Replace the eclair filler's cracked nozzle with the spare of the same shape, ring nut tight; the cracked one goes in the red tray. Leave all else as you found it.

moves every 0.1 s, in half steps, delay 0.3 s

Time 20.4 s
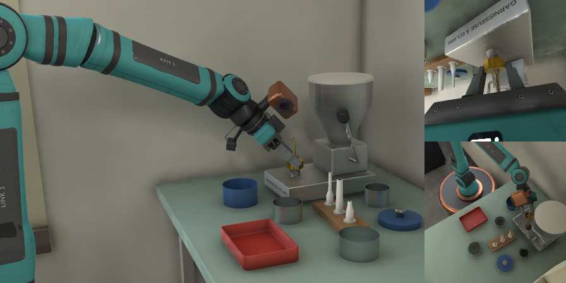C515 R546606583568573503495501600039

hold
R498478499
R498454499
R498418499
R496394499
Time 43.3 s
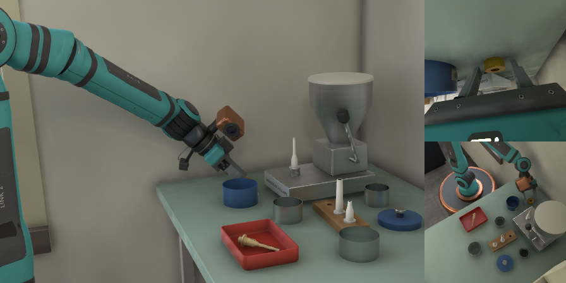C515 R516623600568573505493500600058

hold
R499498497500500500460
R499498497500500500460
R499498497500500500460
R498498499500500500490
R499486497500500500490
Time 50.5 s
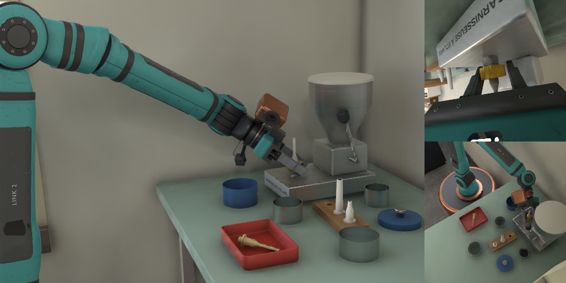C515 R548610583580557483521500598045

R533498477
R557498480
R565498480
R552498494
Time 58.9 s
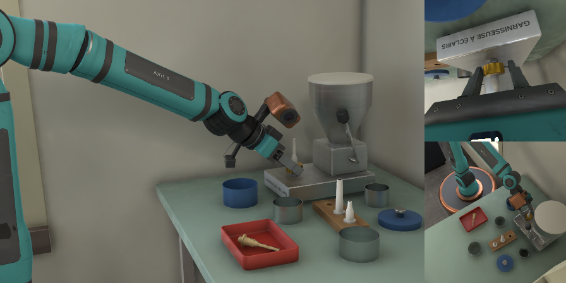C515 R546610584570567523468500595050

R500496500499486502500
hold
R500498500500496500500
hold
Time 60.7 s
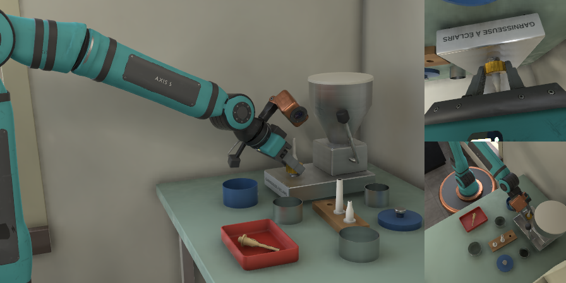C515 R546610583567569527462500592039

R498498496500544500500
R498498496500544500500
R499498497500538500500
R501498498500526500500
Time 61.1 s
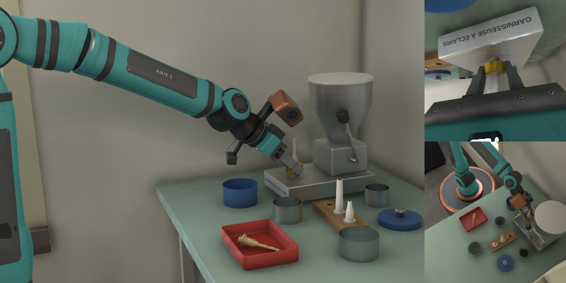C515 R546610583570569515479500598039

R503498499500516500500
hold
hold
hold
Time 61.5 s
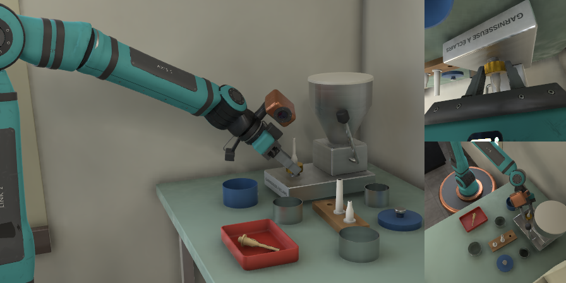C515 R546610583572570504494500600040

hold
R501498498501504498530
hold
hold
hold
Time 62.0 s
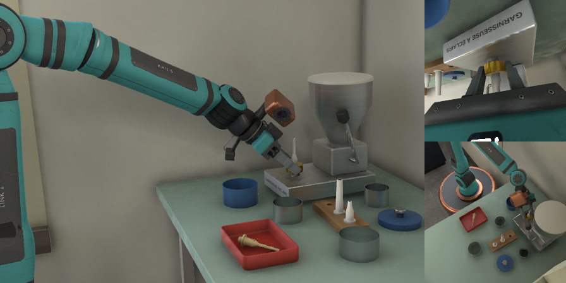C515 R546610583572570504495500600040

R492490498500500500510
R480480498
R463464497
R444448498
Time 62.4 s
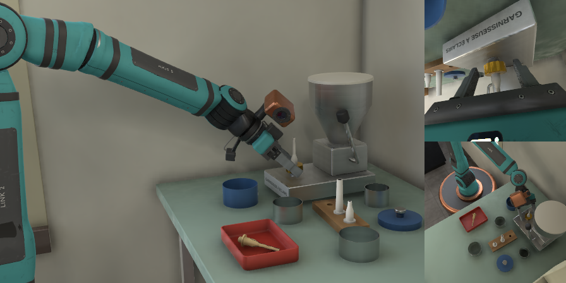C515 R546610583572569503496500600078

R432436496
R426430496
R432436496
R444448498
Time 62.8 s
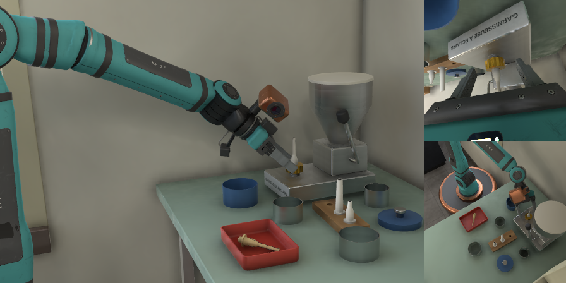C515 R541605583572569503496500600080

R461464496
hold
hold
R496494499
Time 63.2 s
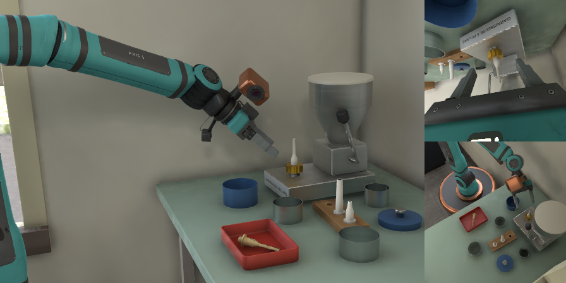C515 R531595582572569503496500600080

hold
hold
hold
hold
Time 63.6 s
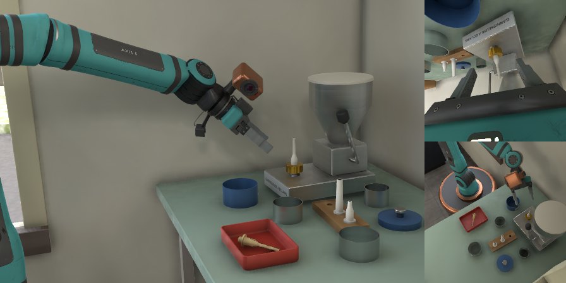C515 R529594582572569503496500600080

hold
hold
hold
hold
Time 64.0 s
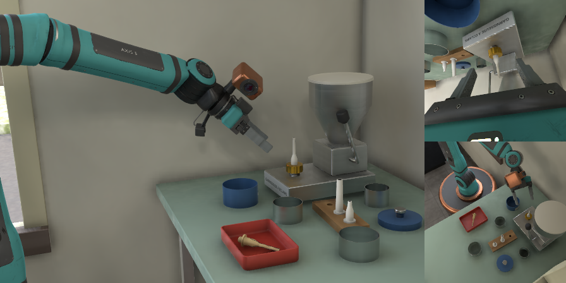C515 R529594582572569503496500600080

hold
hold
hold
hold
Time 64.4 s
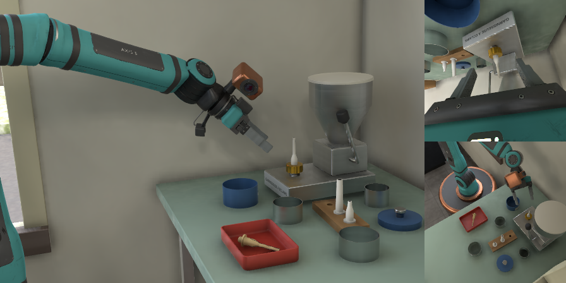C515 R529594582572569503496500600080

done
